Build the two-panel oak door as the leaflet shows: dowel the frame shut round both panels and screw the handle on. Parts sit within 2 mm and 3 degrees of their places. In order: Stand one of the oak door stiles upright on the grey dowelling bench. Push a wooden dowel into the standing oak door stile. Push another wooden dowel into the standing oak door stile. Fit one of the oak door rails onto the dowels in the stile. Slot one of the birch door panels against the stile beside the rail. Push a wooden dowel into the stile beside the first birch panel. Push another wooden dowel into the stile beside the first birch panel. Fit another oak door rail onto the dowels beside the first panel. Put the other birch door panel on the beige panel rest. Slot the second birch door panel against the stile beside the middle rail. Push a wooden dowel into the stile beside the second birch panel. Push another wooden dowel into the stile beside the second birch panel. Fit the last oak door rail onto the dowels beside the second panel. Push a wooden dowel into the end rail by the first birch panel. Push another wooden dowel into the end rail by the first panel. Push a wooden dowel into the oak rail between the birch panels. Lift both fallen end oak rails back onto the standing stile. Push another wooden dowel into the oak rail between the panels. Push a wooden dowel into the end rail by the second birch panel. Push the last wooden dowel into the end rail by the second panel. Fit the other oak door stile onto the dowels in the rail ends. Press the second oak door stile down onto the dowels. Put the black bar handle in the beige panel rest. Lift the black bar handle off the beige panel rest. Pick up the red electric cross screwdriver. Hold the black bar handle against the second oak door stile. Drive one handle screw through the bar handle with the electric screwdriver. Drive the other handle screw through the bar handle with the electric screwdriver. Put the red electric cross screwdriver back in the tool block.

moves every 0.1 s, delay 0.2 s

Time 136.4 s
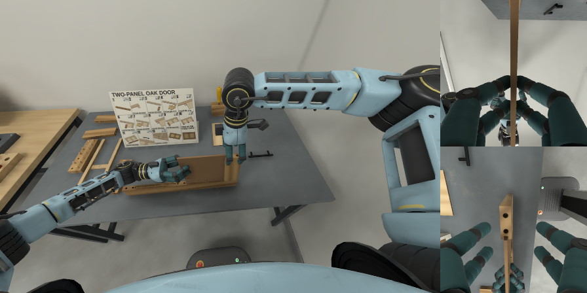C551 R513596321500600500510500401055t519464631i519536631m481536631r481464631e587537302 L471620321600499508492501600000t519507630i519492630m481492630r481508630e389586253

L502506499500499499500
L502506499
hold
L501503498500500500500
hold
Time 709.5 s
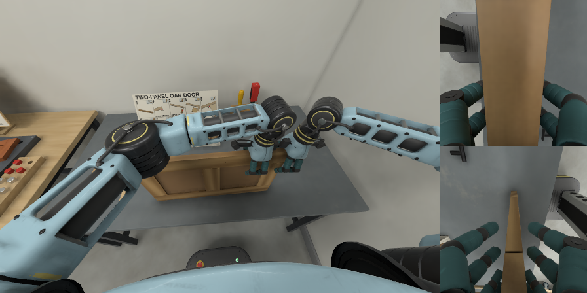C551 R555610319480598498510500400035t519474631i519526631m481526631r481474631e623551269 L530609317489599499491500600036t518526631i519474631m481474631r481526631e463557295

hold
hold
hold
hold
hold
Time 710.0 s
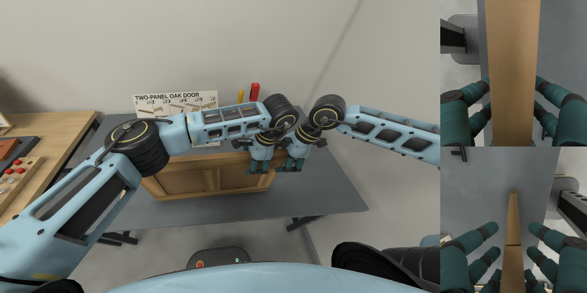C551 R555608319480598498510500400035t519474631i519526631m481526631r481474631e623551269 L529608317488599499491500600036t518526631i519474631m481474631r481526631e463556295

L475500496501500498500
R498500499500500498500 L451499494501500496500e442511510
R492498499501500490500e491495517 L432499492501500494500
R482496499502500483500e481490533 L426499492500500494500
R466496497503500482500e470488547 L427499491499500494500
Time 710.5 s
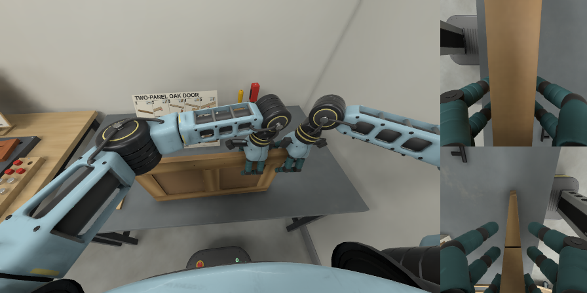C551 R555608319480598498510500400035t519474631i519526631m481526631r481474631e622551269 L523608316490599500491499600036t518526631i519474631m481474631r481526631e454557297

R450497494502500486500e460490554 L431500491499500495500
R436499492e453493555 L437501492499500496500
R428501491501500497500e445494553 L443503493
R428502491 L451504493499499499500
R433503491 L459505494
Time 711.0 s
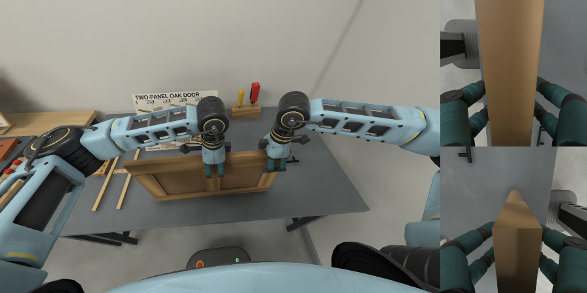C551 R541607318501600500509500400035t519474631i519526631m481526631r481474631e611546287 L495607313499600501491499600036t518526631i519474631m481474631r481526631e422561294

R441505492 L473504496
R452506493 L486502497
R469505495 L496501498
R485503497
hold
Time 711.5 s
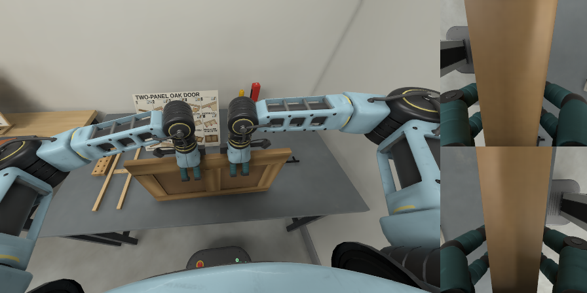C551 R515609315502600501510500400035t519474631i519526631m481526631r481474631e589546303 L480609312500600500490500600036t518526631i519474631m481474631r481526631e408562287

hold
hold
hold
hold
hold
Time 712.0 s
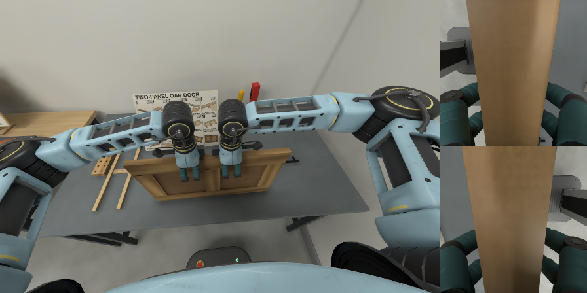C551 R510609314501600501509501400035t519474631i519526631m481526631r481474631e585546304 L480609312500600500490500600036t518526631i519474631m481474631r481526631e408562287

R502500500
hold
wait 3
Rt499504500i500496500m500496500r500504500 Lt500494500i500505500m500505500r500495500
hold
Rt500504500i500496500m500496500r500504500 Lt500494500i500505500r500495500
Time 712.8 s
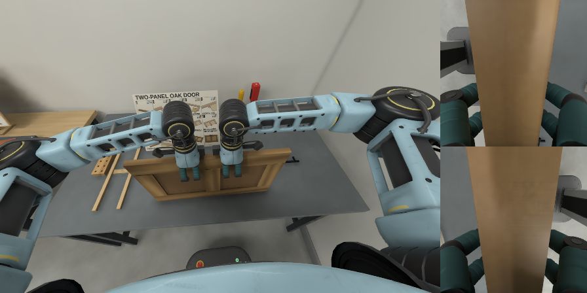C551 R511609315501600501510501400035t519474631i519526631m481526631r481474631e586546304 L480609312500600500490500600035t518526631i519474631m481474631r481526631e408562287

Rt500504500i500496500m500496500r500504500 Lt500494500i500505500m500504500r500495500
Rt500504500i500496500m500496500r500504500 Lt500494500i500505500m500504500r500495500
Rt500504500i500496500m500496500r500504500 Lt500494500i500505500m500504500r500495500
Rt500504500i500496500m500496500r500504500 Lt500494500i500505500m500504500r500495500
Rt500504500i500496500m500496500r500504500 Lt500494500i500505500m500504500r500495500
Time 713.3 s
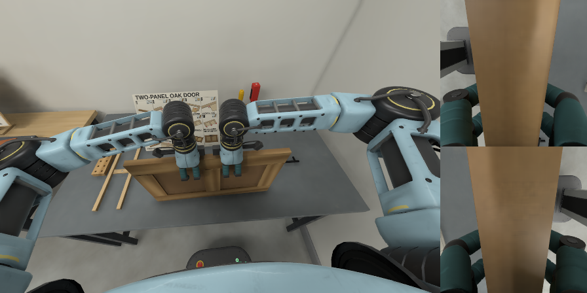C551 R511609315501600501509501400023t518480631i519520631m481520631r481480631e586546304 L480609312500600500490500600019t518517631i519481631m481481631r481519631e408562287

Rt500504500i500496500m500496500r500504500 Lt500494500i500505500m500504500r500495500
Rt500504500i500496500m500496500r500504500 Lt500494500i500505500m500504500r500495500
Rt500504500i500496500m500496500r500504500 Lt500495499i500505500m500504500r500495500
Rt500504500i500496500m500496500r500504500 Lt500500499i500501500m500504500r500495500
Rt500504500i500496500m500496500r500504500 Li500500499m500505500r500495500
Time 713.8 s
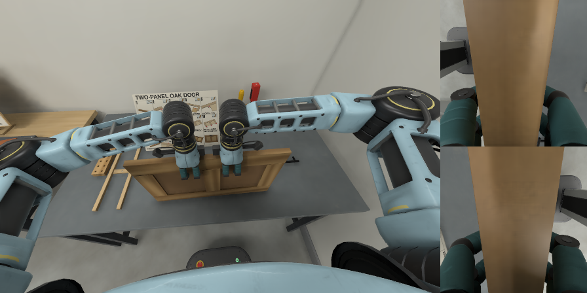C551 R511609315501600501509501400012t518486631i519514631m481514631r481485631e586546304 L480609312500600500490500600004t518508632i519488631m481486631r481512631e408562287

Rt500504500i500496500m500496500r500504500 Lm500499500r500495500
Rt500504500i500496500m500498500r500504500 Lt500493498i500509497m500507497r500493497
Rt500499500i500501500m500501500r500504500 Lt500482491i500525487m500523487r500477486
Rt500501499i500498499m500498499r500500499 Lt500475484i500537475m500536474r500466473
Rt500511494i500482491m500482491r500515492 Lt500474482i500539471m500538471r500464470
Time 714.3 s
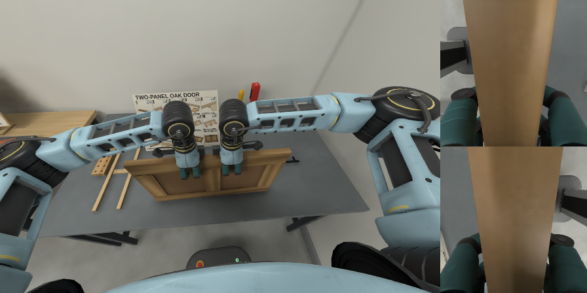C551 R511609315501600501510501400003t518491631i519511631m481511631r481491631e586546304 L480609312500600500490500600001t518507631i519489631m481489631r481507631e408562287

Rt500521488i500468480m500468480r500529481 Lr500465471
Rt500526484i500461471m500461471r500537472 Lt500475483m500537472
Rt500525484
Lt500475484
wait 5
L501499499
hold
hold
hold
R500498499 L500498499
R500497498 L500497498
L500496498
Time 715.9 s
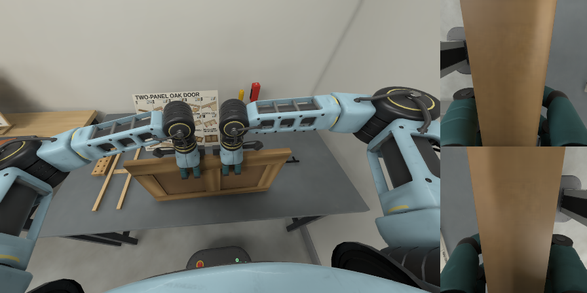C551 R511610315501600500509500400000t518493629i519508630m481508630r481493630e586546304 L480609312500600499490501600000t518506630i519490630m481490630r481506630e408562287

R500497498
R500497499 L500497499
hold
hold
hold
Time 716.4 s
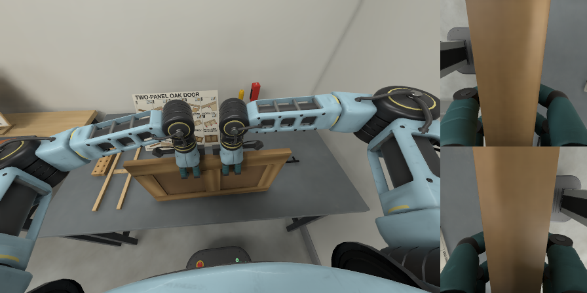C551 R511609314501600501510501400000t518493629i519508630m481508630r481493630e586546304 L480608312500600499490500600000t518506630i519490630m481490630r481506630e408562287

R500500499 L500500499
R500501498
L500501498
R500501499 L501502498i500539470
R500501499
hold
L500499499
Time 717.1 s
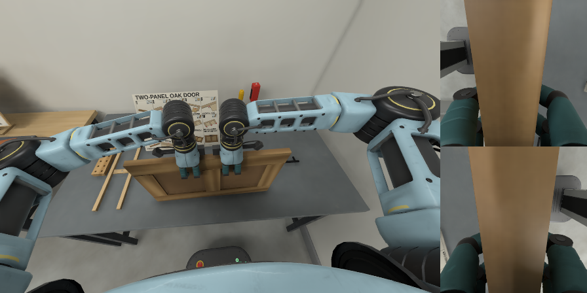C551 R511609314501600501510500400000t518493629i519508630m481508630r481493630e586546304 L480609312500600499490501600000t518506630i519490630m481490630r481506630e408562287

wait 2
Rt500513493i500479488m500479488r500520489 Lt500487493i500522488m500521489r500480488
Rt500501500i500501500m500501500r500501500 Lt500501500i500501500m500501500r500501500
Rt500498500i500502500m500502500r500498500 Lt500502500i500498500m500498500r500502500
Rt500496500i500504500m500504500r500496500 Lt500503500i500496500m500496500r500503500
Rt500489500i500509500m500509500r500489500 Lt500511500i500489500m500489500r500511500
Rt500483501i500516500m500516500r500482500 Lt500520500i500482500m500482500r500519500
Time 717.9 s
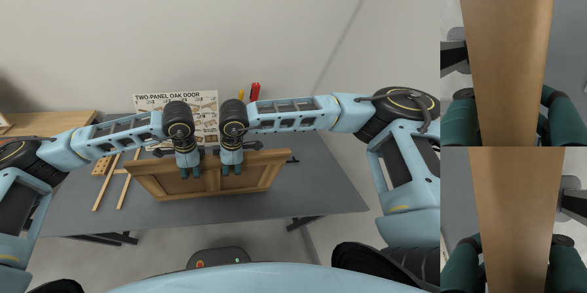C551 R511609314501600501509501400004t518491630i519511631m481511631r481491630e586546304 L480609312500600499490500600004t518508631i519488631m481488631r481509631e408562287

Rt500486501i500512500m500513500r500486501 Lt500515500i500488500m500488500r500516500
Rm500508500 Lt500508500i500494500m500494500r500509500
Rt500498500
hold
hold
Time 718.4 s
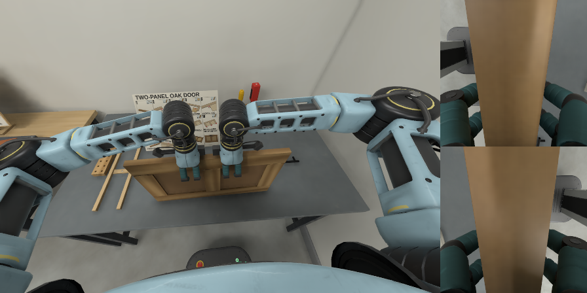C551 R511609314501600501510501400034t518474631i519525631m481526631r481475631e586546304 L480609312500600500490500600036t518526631i519474631m481474631r481525631e408562287

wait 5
L487499497
L464498495
L442497493
L430496492500501500500
R485499497 L428496491500501499500
R461498495 L430496491500501496500
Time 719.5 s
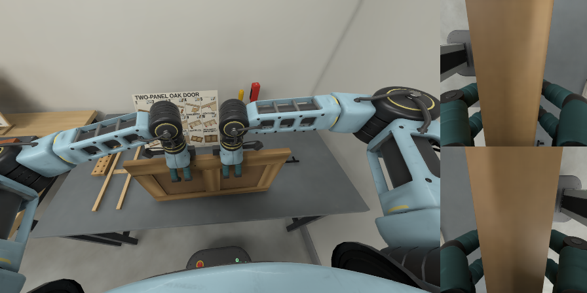C551 R511610314501600501510501400035t518474631i519526631m481526631r481474631e585546304 L470608311500600500490500600036t518526631i519474631m481474631r481526631e400562281

R437497493 L437498492501500491500
R424496491 L444501493501500486500
R421496490500500500500 L456504494502500483500
R424497490500500499500 L470507495502501483500
R431498490501501498500 L483507497502500487500
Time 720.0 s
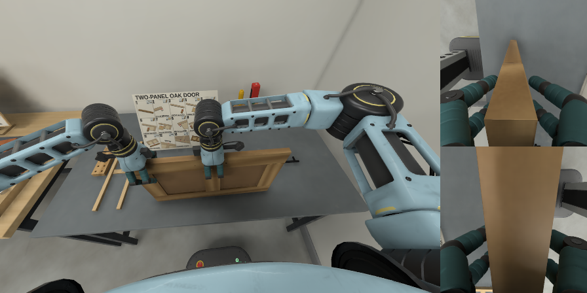C551 R494609313502600500509500400035t518474631i519526631m481526631r481474631e569547309 L443607308510600501491500600036t518526631i519474631m481474631r481526631e381558257

R440499492501500496500
R451501493502500495500 L498502499501500497500
R461504494501500495500 L501500499
R473504495501501496500
R485503497
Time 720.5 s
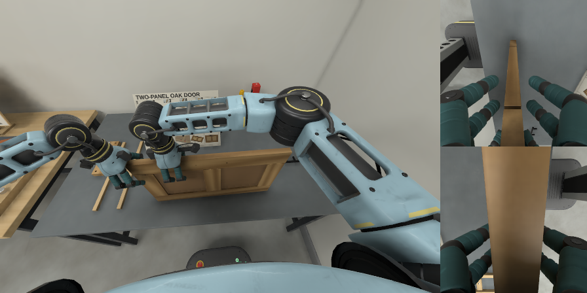C551 R466608311508600500509499400035t518474631i519526631m481526631r481474631e539547306 L435610308527596503491500600036t518526631i519474631m481474631r481526631e377556244

hold
hold
hold
R501501499
hold
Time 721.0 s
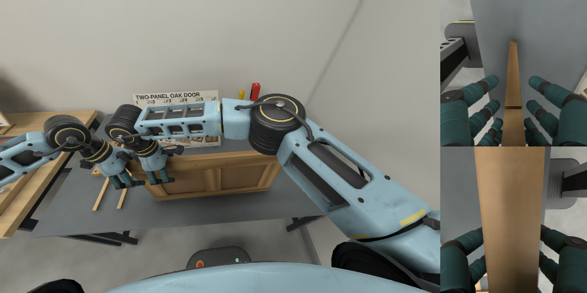C551 R459609310511599500508500400035t518474631i519526631m481526631r481474631e529548302 L435610308527596503492499600036t518526631i519474631m481474631r481526631e376556244

R502503499 L501502499
R502506500 L501504499
R501508500 L501506500
R501509500 L501507500
R501511500 L501509500
R502513501 L500511501
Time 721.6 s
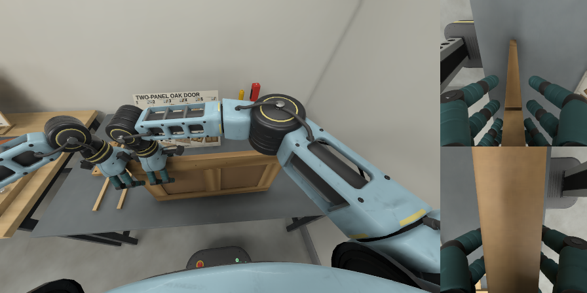C551 R459610310510599501508500400035t518474631i519526631m481526631r481474631e529548302 L435611308527596503492499600036t518526631i519474631m481474631r481526631e376557244

R502515502 L500513501
R502517502 L500514501
L500515502
R502517503
hold
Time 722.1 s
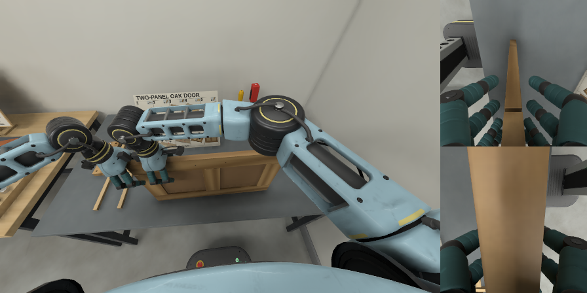C551 R458610311508600501508500400035t518474631i519526631m481526631r481474631e528549304 L434611309527596504491498600036t518526631i519474631m481474631r481526631e376557245

hold
R502518504 L500516503
L500517503
R503520504 L500518503
R503520504 L500518503
L500518503
hold
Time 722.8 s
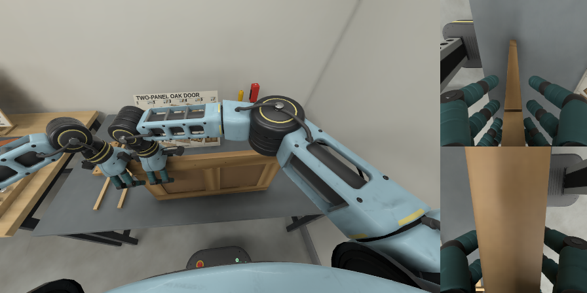C551 R457610311508600501508500400035t518474631i519526631m481526631r481474631e528550304 L434611309527596504491498600036t518526631i519474631m481474631r481526631e375557246

hold
R503520504 L501518503
L501519503
R503521504
L500520503
hold
R503521505
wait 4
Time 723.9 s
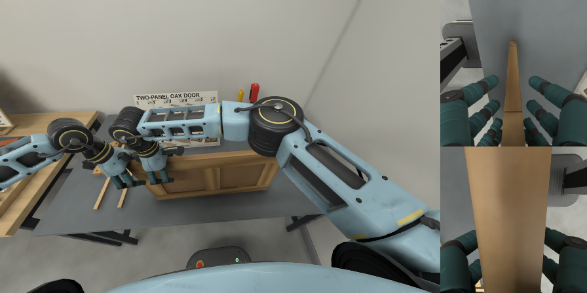C551 R457611312508600501508501400035t518474631i519526631m481526631r481474631e528550304 L434612310527596504492498600036t518526631i519474631m481474631r481526631e375557246

R503521504 L501520503
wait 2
R503514504 L501512503
R503508504 L501505502
R503501503 L501497502
R503496502 L501491501
R503495499 L502490500
hold
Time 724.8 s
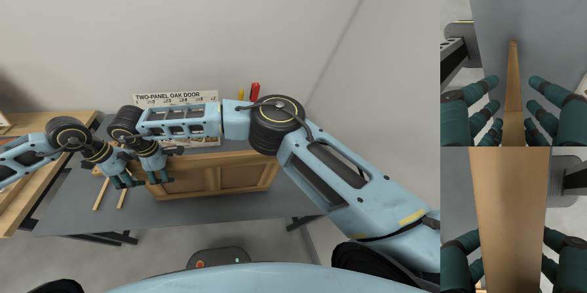C551 R458610310509600501508500400035t518474631i519526631m481526631r481474631e529549302 L435611308527596503491500600036t518526631i519474631m481474631r481526631e376557244

hold
hold
L501501499
hold
hold
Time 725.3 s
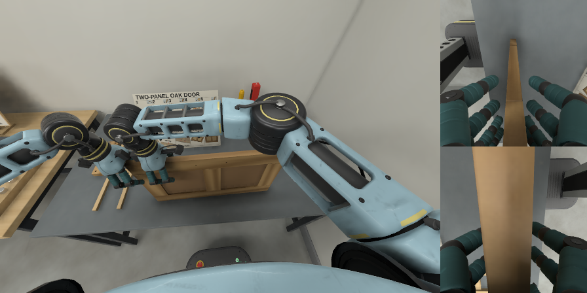C551 R459609310511599501508500400035t518474631i519526631m481526631r481474631e529548302 L435608308527596503492499600036t518526631i519474631m481474631r481526631e377556244

R502501499
R503501499 L502502499
hold
hold
hold
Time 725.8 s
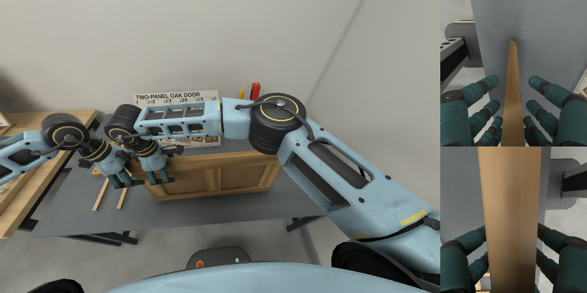C551 R459609310511599501508500400035t518474631i519526631m481526631r481474631e529548302 L435609308527596503492499600036t518526631i519474631m481474631r481526631e377556244

R501501499
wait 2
R528499502500499502500
R554498505500499503500
R575497507500500504500
R582497507499500504500 L504499499500500502500
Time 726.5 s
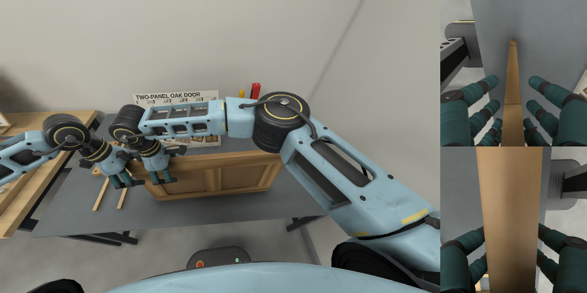C551 R466609311510600501509500400035t518474631i519526631m481526631r481474631e538547305 L436609308527596503492499600036t518526631i519474631m481474631r481526631e377556244

R583497506499500504500 L504497499498500511500
R582497506499500503500e586494498 L507495499497499520500
R581497507499500503500 L519494501497499523500e516505549
R581498507499500502500 L535495504498499519500
R581498507 L553496506499499512500
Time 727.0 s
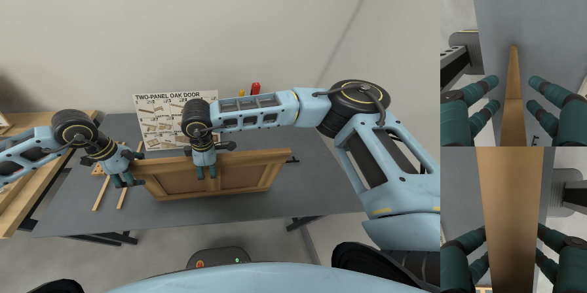C551 R496607313503600502509501400035t518474631i519526631m481526631r481474631e567545309 L436608308514599501491501600036t518526631i519474631m481474631r481526631e378557248

R582499507499500500500 L566498506500500506500
R581499507499500500500 L574499506
R580500506499500501500 L577499506
R575501506499500505500 L578499506
R569502505498500511500 L578500506
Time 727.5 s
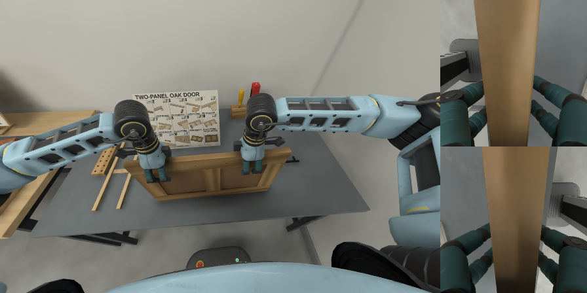C551 R529607316500600501509501400035t518474631i519526631m481526631r481474631e599545297 L459607310500600500491500600036t518526631i519474631m481474631r481526631e390560272

R558504504497500518500 L578500506
R546505503497500522500 L578500506
R529504502498500518500 L577500506
R514502501 L576500507
L572500507501500500500
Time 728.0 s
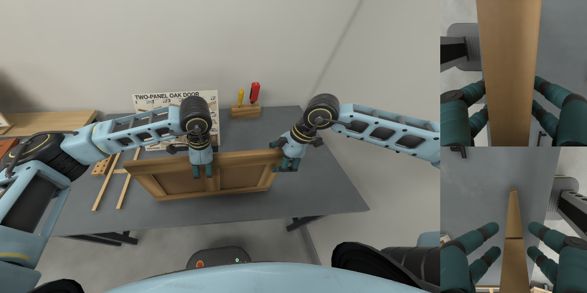C551 R554608319478598498510500400035t518474631i519526631m481526631r481474631e621550271 L492607313499600499491501600036t518526631i519474631m481474631r481526631e416562292

L567501506501500502500
L559501505501500504500
L552501503500500505500
L542503502500500505500
L532504501500500505500
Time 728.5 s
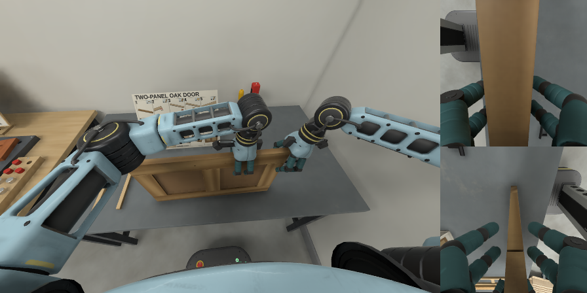C551 R556609319473596497510500400035t518474631i519526631m481526631r481474631e624551266 L523607316494600499491501600036t518526631i519474631m481474631r481526631e453559296

L518504501
L507502501501500501500
hold
hold
hold
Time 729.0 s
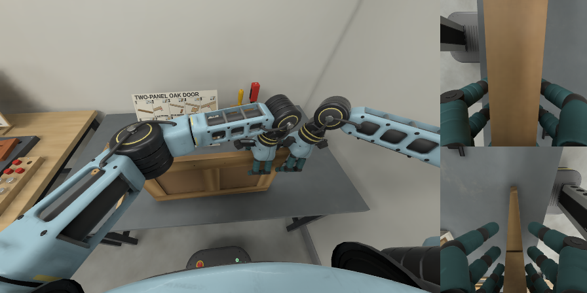C551 R555609319473596497510500400035t518474631i519526631m481526631r481474631e623551266 L532609316489599498490501600036t518526631i519474631m481474631r481526631e464557294

hold
hold
R499499499
R497498499 L498499499
hold
L498499499
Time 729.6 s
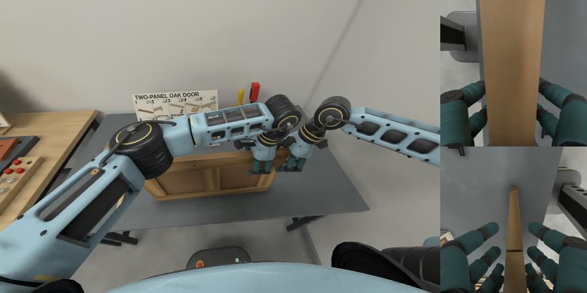C551 R556609319473596497510500400035t518474631i519526631m481526631r481474631e624551266 L532609317489599499491500600036t518526631i519474631m481474631r481526631e464557294

L498499499
hold
hold
R499501499 L499501499
R499503499 L499504499
R499505499 L499506499
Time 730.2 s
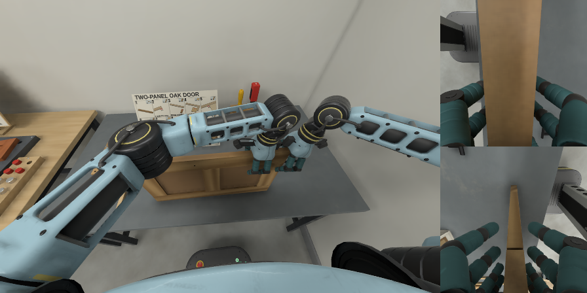C551 R555608319473596497510500400035t518474631i519526631m481526631r481474631e624551266 L531608317489599499491500600036t518526631i519474631m481474631r481526631e464557294

R499506499 L499506499
R499506499 L499507499
R499507499 L498509499
R500508500 L498510500
R500509500 L498512500
